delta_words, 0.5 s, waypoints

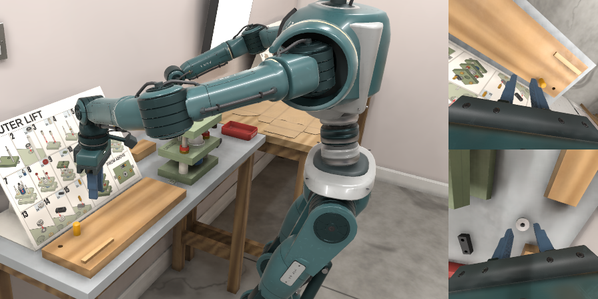R -132 667 1521, 0 100 1, -100 0 -6, 42. L -269 599 994, -1 100 1, -8 1 -100, 27. Base. Camera 687, 3 43 90, 100 -7 0

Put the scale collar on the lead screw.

R right 0 tipaway 0 L left 36 down 29 near 58 cw 2 B500500500
